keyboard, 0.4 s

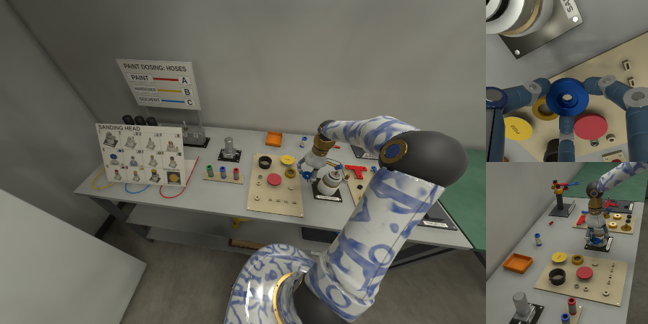R 302 592 469, 0 100 1, -91 0 -41, 42, tips 0 -28 146, 25 14 146, -26 14 146. Base. Head 9 47. Camera 1563, 0 73 68, 100 0 0

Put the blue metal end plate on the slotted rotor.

> d75 r58 s4 x15
